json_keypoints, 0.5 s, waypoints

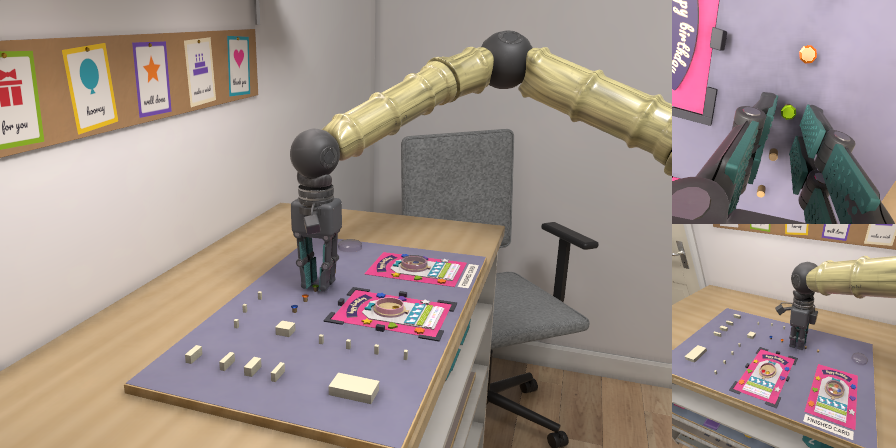R 803 -18 40, -1 0 -100, 100 -2 -1, 24. Camera 395 978 498, 33 -89 -31, -94 -35 -1
{"arm": {"points": [803.2, -17.9, 159.9, 780.6, -17.7, 40.1, 824.5, -18.3, 39.8]}}

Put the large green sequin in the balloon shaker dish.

{"arm": {"points": [801.4, -17.6, 169.8, 785.6, -17.5, 49.9, 815.7, -18.0, 49.7]}}
